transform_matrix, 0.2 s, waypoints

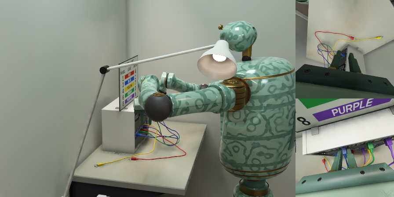R 566 -20 1003, 56 12 -82, 21 -98 0, 17. L 448 184 1031, 26 -38 -89, 83 56 0, 25. Base. Camera -279 1590 1534, 44 -86 -24, -89 -46 0
right matrix: 0.799 0.214 0.562 0.566 0.175 -0.977 0.123 -0.020 0.575 0.000 -0.818 1.003; gripper: 0.017
left matrix: -0.501 0.825 0.260 0.448 0.732 0.565 -0.382 0.184 -0.462 -0.001 -0.887 1.031; gripper: 0.025
base: 0.000 0.000 0.000

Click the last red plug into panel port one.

right matrix: 0.799 0.214 0.561 0.566 0.175 -0.977 0.123 -0.020 0.575 0.000 -0.818 1.005; gripper: 0.028
left matrix: -0.495 0.833 0.249 0.448 0.741 0.554 -0.380 0.183 -0.454 -0.003 -0.891 1.030
